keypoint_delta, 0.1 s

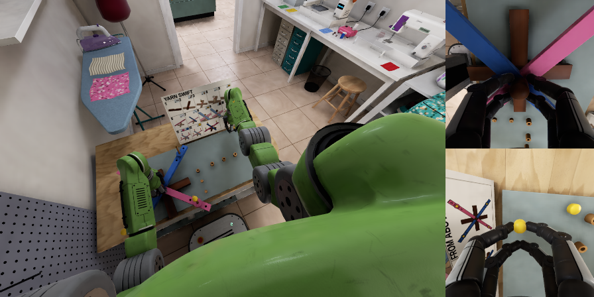R 52 748 591, 0 100 1, 50 1 -87, 15, tips 18 -15 146, 18 16 146, -18 5 145, -18 -4 145. L -302 710 207, 0 100 0, -43 0 90, 19, tips 19 18 146, 18 -17 146, -18 -18 146, -18 17 146. Base. Camera 813, 0 86 51, 100 0 0

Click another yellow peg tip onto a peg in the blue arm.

R483452490509500488492500512t500526486i500464479m500467477r500534476 L500506499507501485493501515t500493498i500510497m500510497r500490497 B500500500
